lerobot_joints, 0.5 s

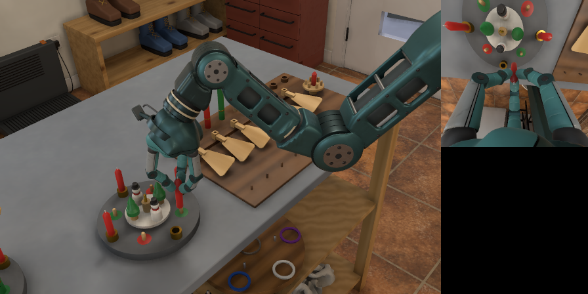R joints -60 34 102 13 -94 165, 315 449 123, 3 4 -100, -17 -98 -5, 8, tips 0 -13 152, 10 6 152, -10 6 152. Torso joints 635. Base. Camera -298 685 690, 70 -38 -60, -51 -86 -5
{"j1.pos": -59.7, "j2.pos": 34.0, "j3.pos": 101.8, "j4.pos": 13.0, "j5.pos": -94.4, "j6.pos": 164.8, "grip.pos": 5, "thumb_x.pos": 0.0, "thumb_y.pos": -13.0, "thumb_z.pos": 151.6, "index_x.pos": 9.8, "index_y.pos": 5.7, "index_z.pos": 152.0, "middle_x.pos": -10.2, "middle_y.pos": 5.9, "middle_z.pos": 151.7, "t1.pos": 635.4, "forward.pos": 0.0, "left.pos": 0.0, "turn_left.pos": 0.0}

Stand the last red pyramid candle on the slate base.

{"j1.pos": -63.8, "j2.pos": 36.2, "j3.pos": 92.7, "j4.pos": 12.9, "j5.pos": -90.7, "j6.pos": 163.7, "grip.pos": 7, "thumb_x.pos": 0.0, "thumb_y.pos": 6.7, "thumb_z.pos": 139.8, "index_x.pos": -15.1, "index_y.pos": -8.7, "index_z.pos": 133.0, "middle_x.pos": 14.7, "middle_y.pos": -8.0, "middle_z.pos": 133.8, "t1.pos": 635.5, "forward.pos": 0.0, "left.pos": 0.0, "turn_left.pos": 0.0}
